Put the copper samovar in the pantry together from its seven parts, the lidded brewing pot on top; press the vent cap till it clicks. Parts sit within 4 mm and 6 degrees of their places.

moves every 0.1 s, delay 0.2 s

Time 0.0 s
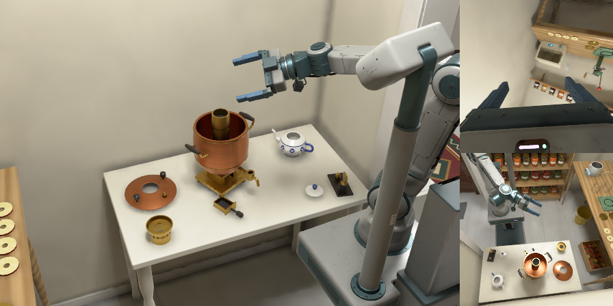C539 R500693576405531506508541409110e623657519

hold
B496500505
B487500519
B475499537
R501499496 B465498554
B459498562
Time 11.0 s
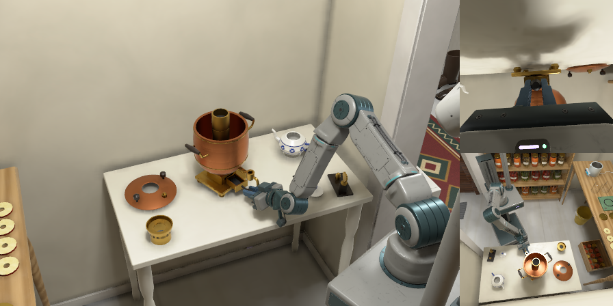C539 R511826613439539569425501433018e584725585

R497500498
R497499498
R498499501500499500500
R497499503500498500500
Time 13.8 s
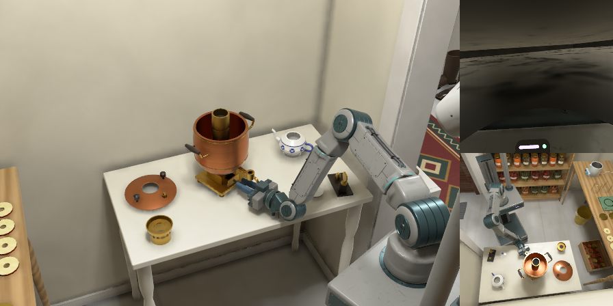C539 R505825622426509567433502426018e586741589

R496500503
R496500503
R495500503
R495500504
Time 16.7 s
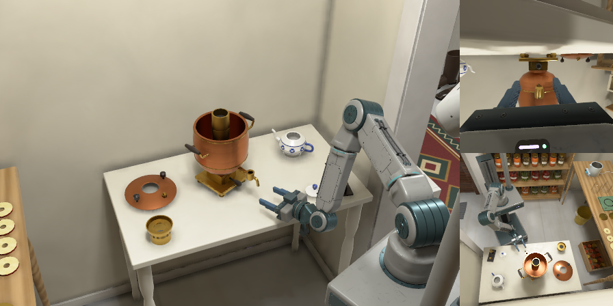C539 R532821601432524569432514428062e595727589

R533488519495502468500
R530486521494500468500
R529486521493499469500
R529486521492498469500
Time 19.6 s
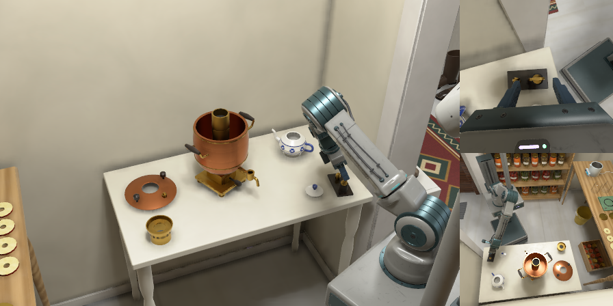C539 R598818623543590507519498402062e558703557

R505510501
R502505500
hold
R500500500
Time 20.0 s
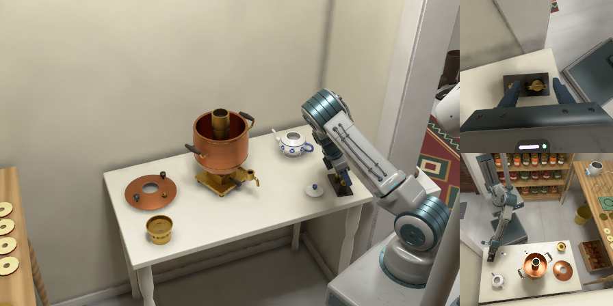C539 R600823623542590507519498402062e558707560

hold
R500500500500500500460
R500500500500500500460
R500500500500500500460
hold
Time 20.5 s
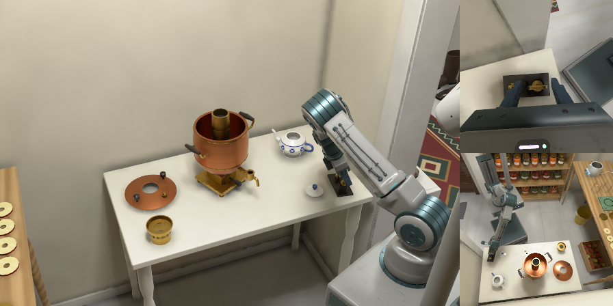C539 R600823623542590507519498402036e558707560

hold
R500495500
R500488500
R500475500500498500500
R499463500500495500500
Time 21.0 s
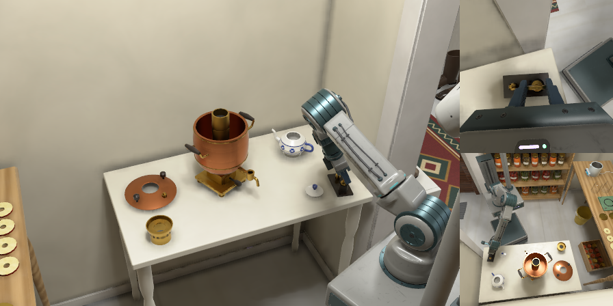C539 R600822623542590507519498402036e559705559

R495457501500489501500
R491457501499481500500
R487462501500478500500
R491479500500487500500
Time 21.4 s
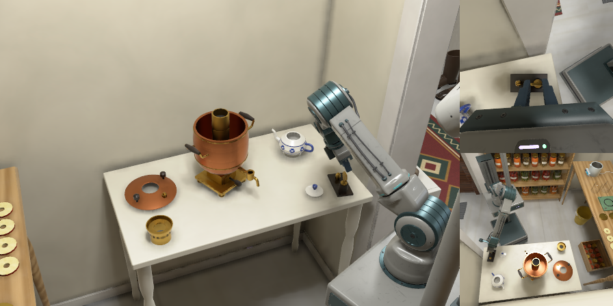C539 R598806624540591512531499405000e563691550

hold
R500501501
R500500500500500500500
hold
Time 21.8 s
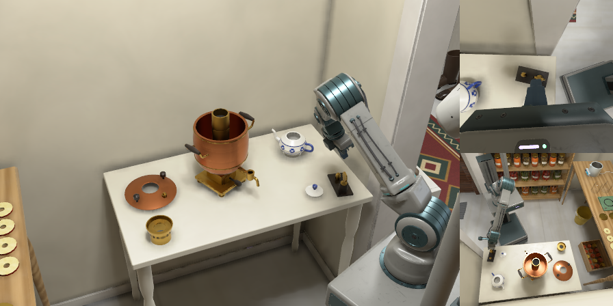C539 R596798624538591518546498411000e565687547

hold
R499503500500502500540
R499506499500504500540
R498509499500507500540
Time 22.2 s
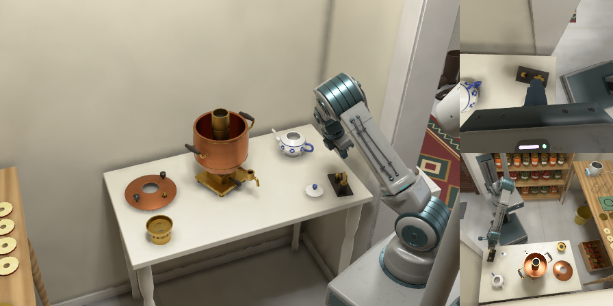C539 R595798624538591518546498411000e565687547

R497512499500510500528
R496514498500512500500
R496516497500513500500
R498514498500512500500
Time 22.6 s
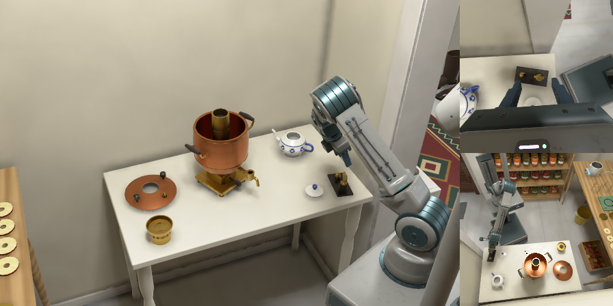C539 R594802623540591513535498406062e561692549

R500511499500510500500
R502508500500507500500
R502506500500504500500
hold
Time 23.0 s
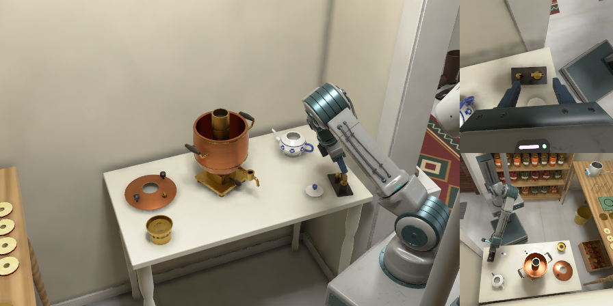C539 R594808623542591506519498402062e558698552

hold
hold
R502505500
R504510500500499500500
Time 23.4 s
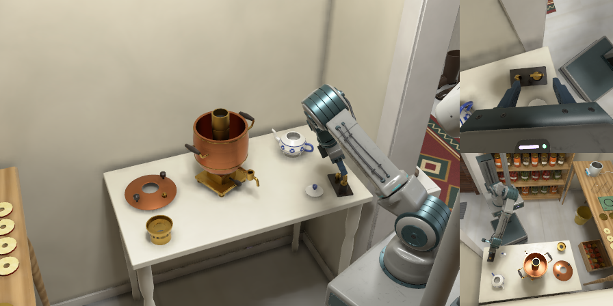C539 R594809623542591505516498401062e558699553

R507517501500498500500
R510522502
R511523502500499500500
R509520502
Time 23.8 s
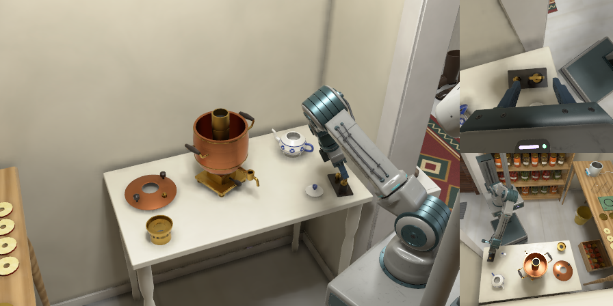C539 R597816623542591506518498402062e558702556

R506513501
R504508501
hold
R500501500
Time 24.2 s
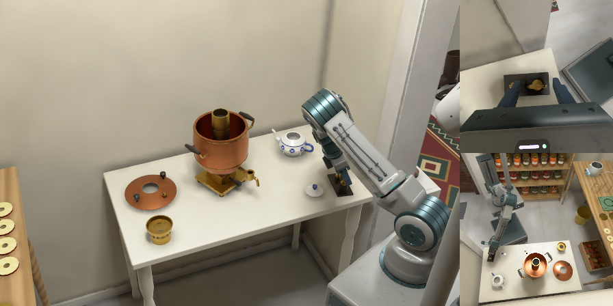C539 R600823624542591506519498402062e559706560

hold
hold
R500500500500500500460
R500500500500500500460
R500500500500500500460
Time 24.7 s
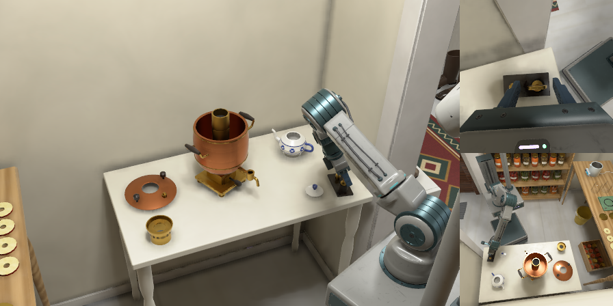C539 R600823624542591506519498402050e559707560

R500500500500500500490
R500496500500500500490
R500490500500500500490
R500479500500499500500
R499465500500497500500
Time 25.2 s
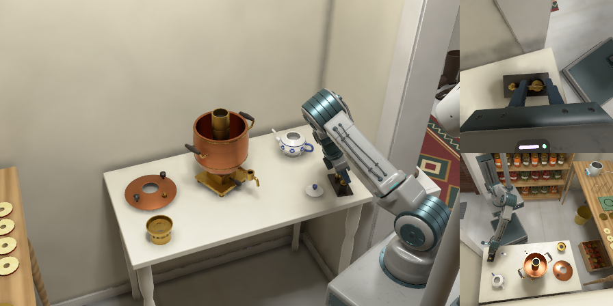C539 R600822624542591506519498402036e559705559

R495456500500491500500
R490454499500483500500
R485457498500478500500
R480460498500476500500
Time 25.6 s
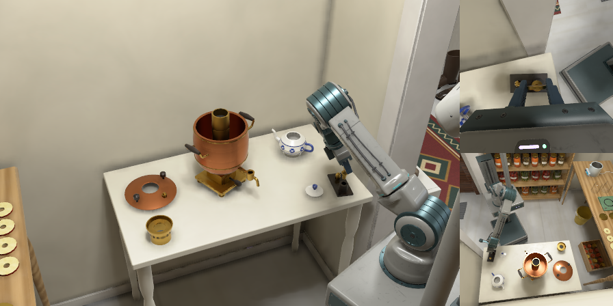C539 R598804624540591513533499405036e562692550

R475464498500476500500
R470468497500476500500
R467471496500476500500
R465474496500476500500
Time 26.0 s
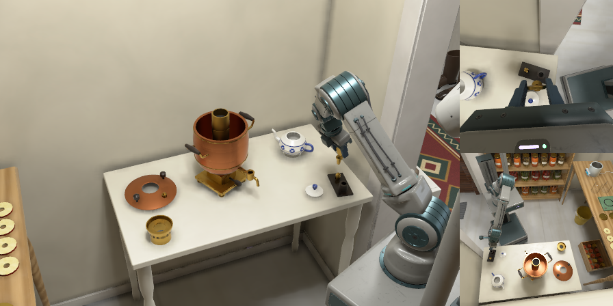C539 R587788623533591526565499424036e568679538

R463478496500476500500
R461481496500476501500
R460483495500475501500
R460485495500475500500
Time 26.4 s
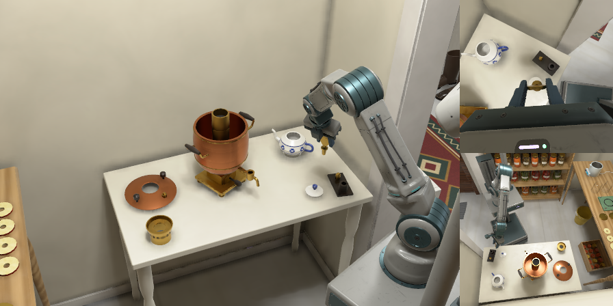C539 R573779621522591535585499448036e574672530

R459488495500476500500
R459491494500476501500
R459493494500476501500
R459495495500476501500
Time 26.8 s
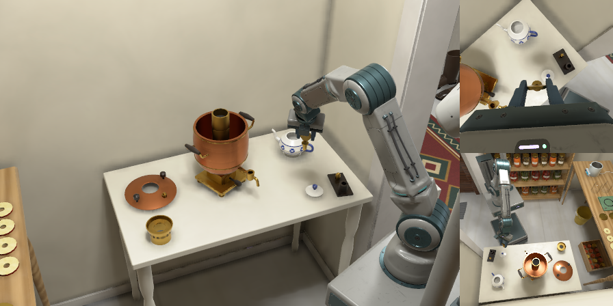C539 R555773619508591541599499483036e578669528

R458499494500476501500
R460502494500476500500
R461505494500475500500
R461509494500475501500
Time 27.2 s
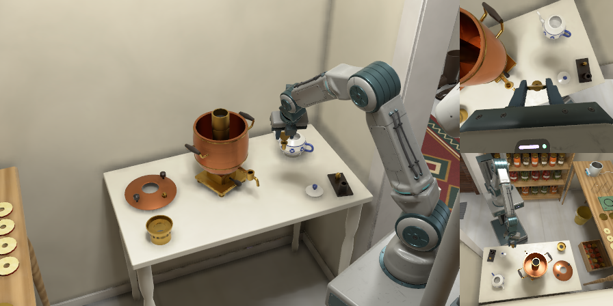C539 R537771616492591540598500520036e580669530

R464515495500476501500
R468520495500476501500
R475525495500479501500
R482528497500483501500
